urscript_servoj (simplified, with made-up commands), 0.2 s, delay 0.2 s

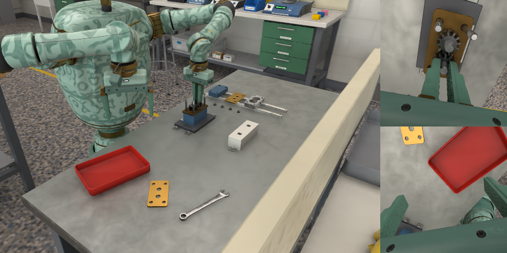R joints 125 52 -103 111 -109 111 -117, 455 -241 213, 1 0 -100, -67 -75 0, 110. L joints 116 37 -110 121 123 -89 19, 409 138 105, -1 -1 -100, -100 -4 1, 11. Torso joints 290. Base. Camera 1075 -732 629, -54 67 -51, 78 63 0
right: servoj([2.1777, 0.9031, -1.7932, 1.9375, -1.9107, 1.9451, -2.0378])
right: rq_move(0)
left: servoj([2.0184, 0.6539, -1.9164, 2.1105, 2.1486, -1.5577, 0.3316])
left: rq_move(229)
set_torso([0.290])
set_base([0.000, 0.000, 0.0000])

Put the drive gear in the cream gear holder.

left: servoj([2.1310, 0.6594, -1.8815, 2.1024, 2.3083, -1.6278, 0.3263])
left: rq_move(255)
set_base([0.000, 0.000, -0.0003])
